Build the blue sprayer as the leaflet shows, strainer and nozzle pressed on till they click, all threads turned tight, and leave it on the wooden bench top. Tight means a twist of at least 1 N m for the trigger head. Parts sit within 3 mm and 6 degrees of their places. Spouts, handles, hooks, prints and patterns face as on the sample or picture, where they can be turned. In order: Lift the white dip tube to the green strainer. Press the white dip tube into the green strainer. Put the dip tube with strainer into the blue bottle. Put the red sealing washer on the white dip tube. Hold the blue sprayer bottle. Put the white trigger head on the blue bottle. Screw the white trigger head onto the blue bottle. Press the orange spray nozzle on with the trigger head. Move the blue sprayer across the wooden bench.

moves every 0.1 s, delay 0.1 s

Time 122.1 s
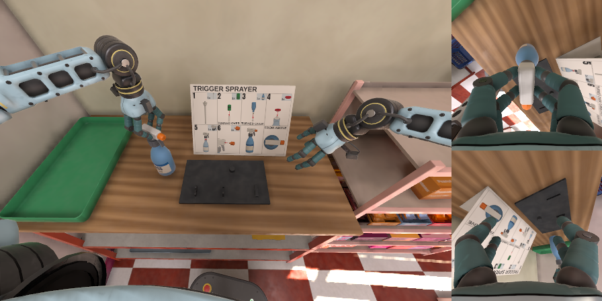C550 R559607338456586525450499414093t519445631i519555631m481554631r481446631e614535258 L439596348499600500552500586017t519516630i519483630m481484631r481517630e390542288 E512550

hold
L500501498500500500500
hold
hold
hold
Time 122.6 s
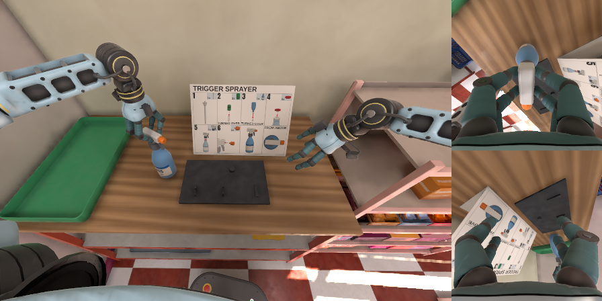C550 R559607338456586525450499414093t519445631i519555631m481554631r481446631e614535258 L439598348500600500552500585017t519516630i519483630m481484631r481517630e390542288 E512550

hold
L502499499
hold
hold
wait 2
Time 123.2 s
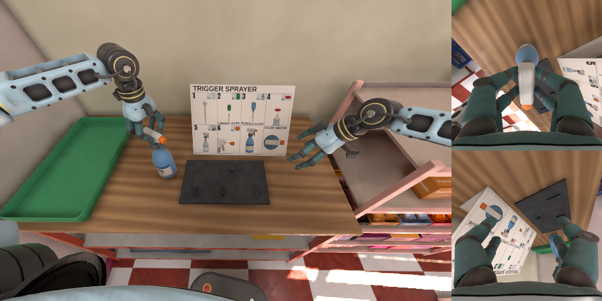C550 R559607338456586525450499414093t519445631i519555631m481554631r481446631e613535258 L439598348500600500552500586017t519516630i519483630m481484631r481517630e390542289 E512550

L501500498
L501502498
L500504499
L500505499
L500505499
L500505499
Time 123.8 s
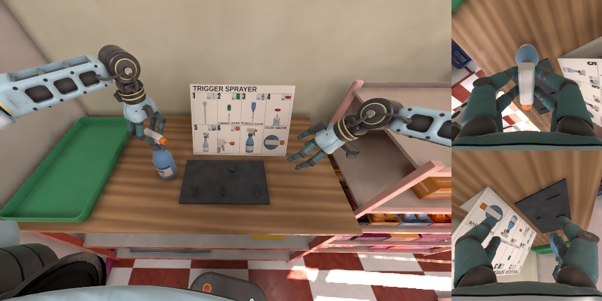C550 R559607338456586525450499414093t519445631i519555631m481554631r481446631e613535258 L439599348500600500552500585017t519516630i519483630m481484631r481517630e390543289 E512550

L500504498
L500504498
L500504498
hold
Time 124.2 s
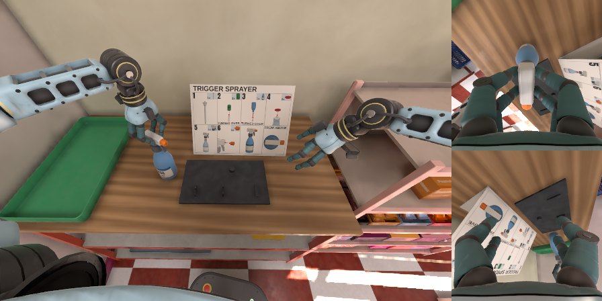C550 R559607338456586525450499414093t519445631i519555631m481554631r481446631e613535258 L439601348500600500552500585017t519516630i519483630m481484631r481517630e390543289 E512550

L500499499
hold
hold
hold
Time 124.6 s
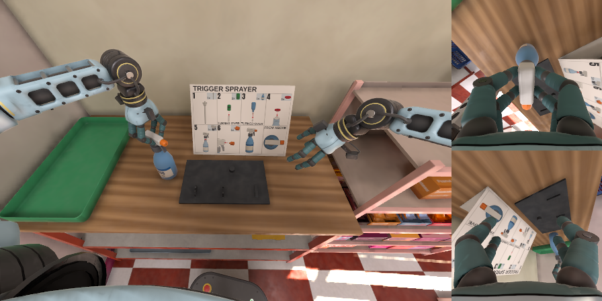C550 R559607338456586525450499414093t519445631i519555631m481554631r481446631e613535258 L439601348500600500552500586017t519516630i519483630m481484631r481517630e390543289 E512550

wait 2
Lt500482492i500528486m500528485r500472486
Lt500498499i500503499m500503499r500497499
Lt500502500i500498500m500498500r500502500
Lt500504500i500496500m500496500r500504500
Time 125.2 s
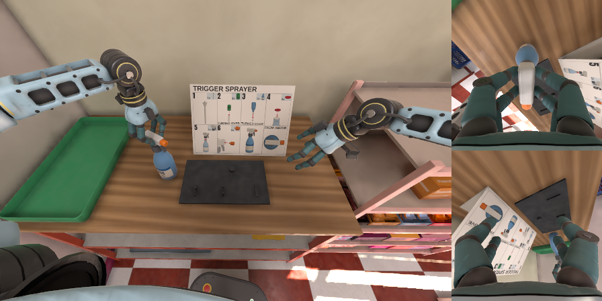C550 R559607338456586525450499414093t519445631i519555631m481554631r481446631e613535258 L439601348500600500552500586021t519518630i519481631m481482631r481518631e390543289 E512550

Lt500509500i500491500m500490500r500509500
Lt500516501i500484500m500484500r500516500
Lt500512501i500488500m500487500r500512500
Li500493500m500493500
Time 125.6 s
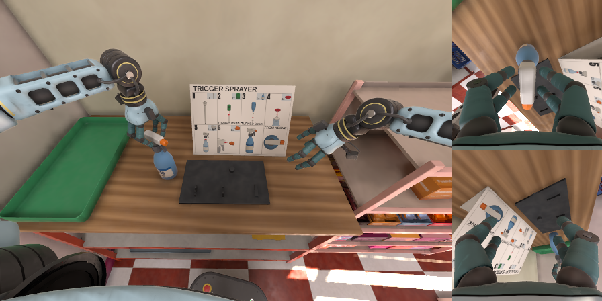C550 R559607338456586525450499414093t519445631i519555631m481554631r481446631e613535258 L439601348500600500552500585047t519531631i519469631m481469631r481531631e390543289 E512550

hold
hold
L500495499
L500485499
L500472499500500499500
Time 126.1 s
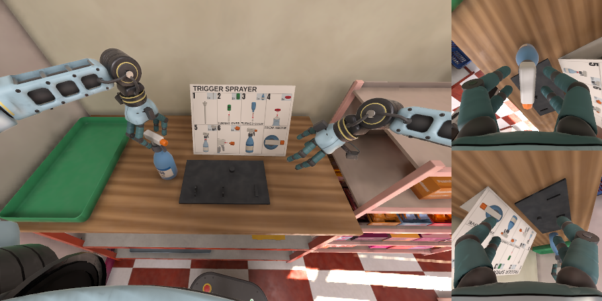C550 R559607338456586525450499414093t519445631i519555631m481554631r481446631e613535258 L439599348500600500552500586050t519533631i519467631m481467631r481533631e390543289 E512550

L500460498
L500458498
L500464498
L501475499
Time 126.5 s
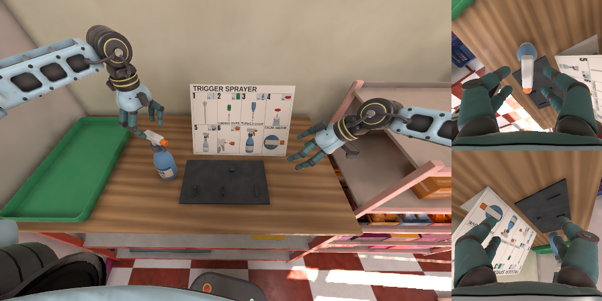C550 R559607338456586525450499414093t519445631i519555631m481554631r481446631e613535258 L439587348501600500552500586050t519533631i519467631m481467631r481533631e390540288 E512550

hold
hold
hold
hold
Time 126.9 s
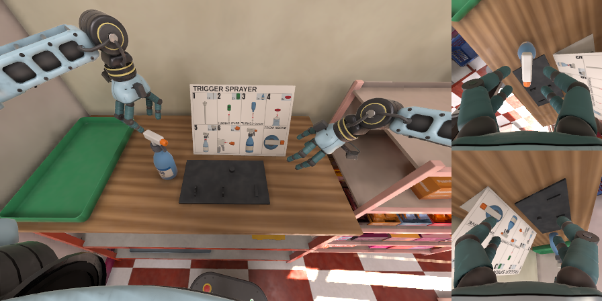C550 R559607338456586525450499414093t519445631i519555631m481554631r481446631e613535258 L439583348501600500552500586050t519533631i519467631m481467631r481533631e391539289 E512550

hold
hold
hold
hold
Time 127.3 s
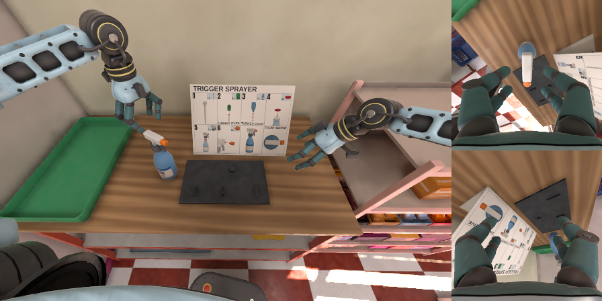C550 R559607338456586525450499414093t519445631i519555631m481554631r481446631e613535258 L439583348500600500552500586050t519533631i519467631m481467631r481533631e391539289 E512550

hold
hold
hold
hold
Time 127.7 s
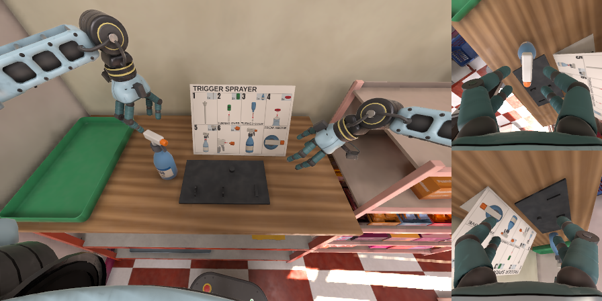C550 R559607338456586525450499414093t519445631i519555631m481554631r481446631e613535258 L439583348500600500552500586050t519533631i519467631m481467631r481533631e391539289 E512550

done
